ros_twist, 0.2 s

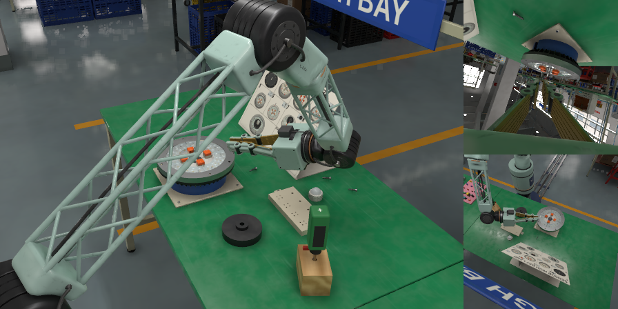R 505 -632 164, 81 52 -27, -58 80 -16, 9. Camera -592 -102 913, 76 -36 -54, -43 -90 -1

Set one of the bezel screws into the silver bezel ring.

twist: {linear: {x: 0.007, y: 0.020, z: -0.060}, angular: {x: 0.70, y: -0.06, z: -0.32}}
gripper: {position: 0.000}
